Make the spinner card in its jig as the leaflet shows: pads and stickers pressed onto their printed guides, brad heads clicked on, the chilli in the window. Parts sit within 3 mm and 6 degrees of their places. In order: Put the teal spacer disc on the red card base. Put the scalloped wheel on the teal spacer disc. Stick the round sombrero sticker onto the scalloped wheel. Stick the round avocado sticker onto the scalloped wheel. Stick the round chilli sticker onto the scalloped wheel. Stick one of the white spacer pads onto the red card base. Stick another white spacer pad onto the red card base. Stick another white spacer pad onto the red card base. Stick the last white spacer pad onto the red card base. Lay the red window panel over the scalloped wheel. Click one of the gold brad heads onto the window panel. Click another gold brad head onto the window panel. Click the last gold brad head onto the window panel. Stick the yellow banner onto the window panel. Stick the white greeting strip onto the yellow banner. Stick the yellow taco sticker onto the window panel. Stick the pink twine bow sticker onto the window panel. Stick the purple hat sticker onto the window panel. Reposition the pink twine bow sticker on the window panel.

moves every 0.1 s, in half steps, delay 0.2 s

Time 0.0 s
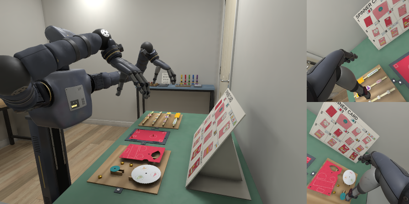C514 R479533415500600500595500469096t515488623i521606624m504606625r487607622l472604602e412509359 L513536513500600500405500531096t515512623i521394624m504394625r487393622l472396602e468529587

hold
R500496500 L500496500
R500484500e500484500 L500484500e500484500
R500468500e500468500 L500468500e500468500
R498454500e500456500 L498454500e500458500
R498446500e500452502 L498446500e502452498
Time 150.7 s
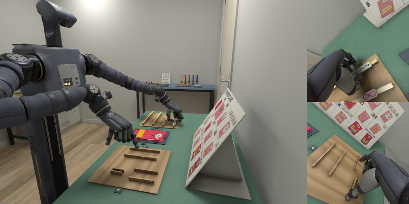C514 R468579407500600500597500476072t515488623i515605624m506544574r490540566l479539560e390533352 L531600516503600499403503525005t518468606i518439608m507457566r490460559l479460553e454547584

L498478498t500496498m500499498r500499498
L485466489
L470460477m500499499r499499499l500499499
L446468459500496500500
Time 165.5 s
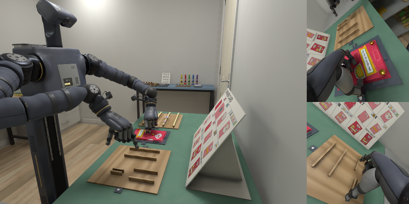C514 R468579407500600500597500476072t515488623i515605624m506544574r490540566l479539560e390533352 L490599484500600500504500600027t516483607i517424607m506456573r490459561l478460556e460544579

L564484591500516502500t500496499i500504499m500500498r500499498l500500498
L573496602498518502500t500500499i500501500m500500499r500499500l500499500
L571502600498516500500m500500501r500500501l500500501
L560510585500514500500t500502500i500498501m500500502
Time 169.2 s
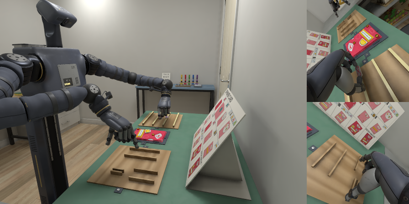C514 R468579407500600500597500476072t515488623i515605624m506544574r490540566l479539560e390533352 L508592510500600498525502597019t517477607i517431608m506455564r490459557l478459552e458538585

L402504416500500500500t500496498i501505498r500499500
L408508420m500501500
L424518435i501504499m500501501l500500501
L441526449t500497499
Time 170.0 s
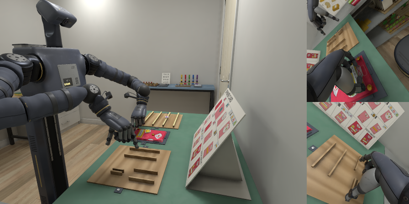C514 R468579407500600500597500476072t515488623i515605624m506544574r490540566l479539560e390533352 L474596481500600500525500597018t517476607i517431608m506456564r490457557l478458552e460545579

Ll501501501
Lt500498499i501503499m500500502r500501502
Lm500500503r500501502l500501502
L502506500500496500500t500499499m500501503r500501503l500501503
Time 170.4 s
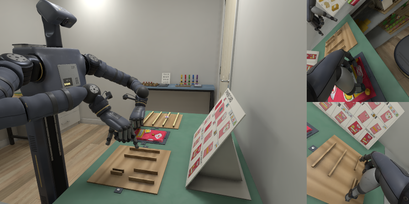C514 R468579407500600500597500476072t515488623i515605624m506544574r490540566l479539560e390533352 L472598480500600500525500597018t517476607i517431609m506456565r490457557l478459552e460546578

L504510500500492500500i500502499m500501504r500501503
L502512500r500501503l501500503
L502512500500496500500m500500503l501500502
L500510500t499500500m500500502r500500502
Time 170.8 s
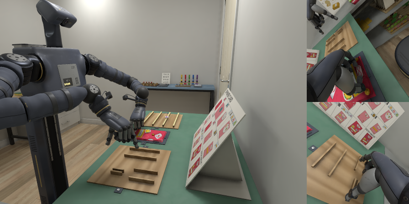C514 R468579407500600500597500476072t515488623i515605624m506544574r490540566l479539560e390533352 L473599480500600500522500597017t517476607i517431609m506456568r490459561l478460555e459546578

L500508500m500500502l500500501
L500506500
L500504500i500501499
Li500501500
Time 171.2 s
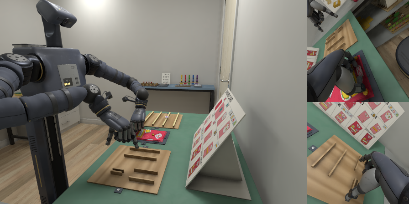C514 R468579407500600500597500476072t515488623i515605624m506544574r490540566l479539560e390533352 L473601480500600500521500598018t517477607i517431608m506457571r490459563l479460557e459547578

L500500500t500501500i500499501m500500499
Lt500502500i500497501
Lt500504500i500496500
Lt500503500
hold
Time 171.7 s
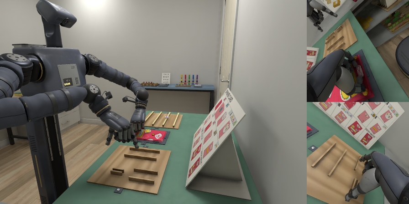C514 R468579407500600500597500476072t515488623i515605624m506544574r490540566l479539560e390533352 L473601480500600500521500598019t516477607i517431609m506457571r490459563l479460557e459547578

Lt500502500
L500496502
L500494500t501496500i500505500m500500503r500501503l500501502
L500492500500500500500t501496500
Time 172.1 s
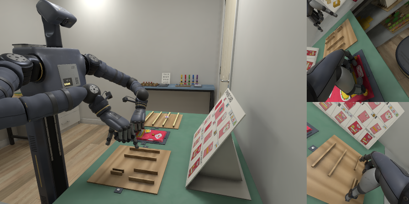C514 R468579407500600500597500476072t515488623i515605624m506544574r490540566l479539560e390533352 L473601479500600500521500598023t516480607i517428608m506457571r490459563l479460557e459547578

Li500506500
L500496500t500497500
L500500500t500497500
L500504500t500497500
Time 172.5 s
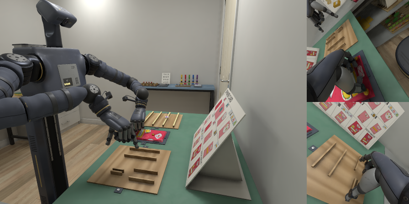C514 R468579407500600500597500476072t515488623i515605624m506544574r490540566l479539560e390533352 L473600480500600500521500598016t517476607i517433608m506457574r490460566l478461559e459547578

L500508500t500497500
L498512500t500500499i500503499r500500499
L498514500t500498499i501505498m500500498r500500498l501499498
L498514500t501497499i501506498m500500497r500500497
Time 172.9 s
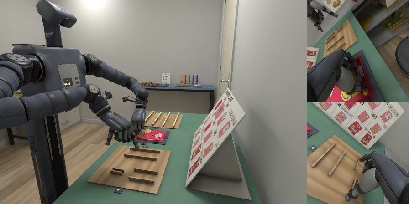C514 R468579407500600500597500476072t515488623i515605624m506544574r490540566l479539560e390533352 L473601480500600500521500598012t517473607i517434608m506457574r490460566l478461559e459547578

Li501506498m500500497r500500497l501499497
Lt501497500m500500497r500500497
Li501506499m500500497r500500497l500500498
L499510506i500504499m500500497r500500497l500500498
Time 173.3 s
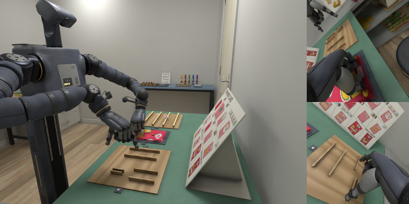C514 R468579407500600500597500476072t515488623i515605624m506544574r490540566l479539560e390533352 L473601479500600499521501598009t517471604i518436607m506457571r490460564l479460557e459548578

L499500506t500501502i500503500m500500497r500500497l500500498
L499488506i500502500m500500497r500499498l500500498
L500480504i500503500m500499499l500499499
L502472504i500498500m500499501r499498500
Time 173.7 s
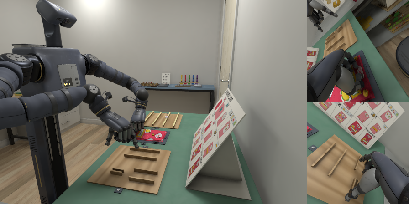C514 R468580407500600500597500476072t515488623i515605624m506544574r490540566l479539560e390534352 L473601479500600500521500598007t517470605i518438607m506457567r490460560l479460554e459548578

L509466513t500502500i499495500m500500503r499500501l500500502
L521462528t500506501i499491501m500500505r500500502
L541470553t499508502i498490501m500500506r500501506l501502504
L557484573500502500500t499507501m500500505
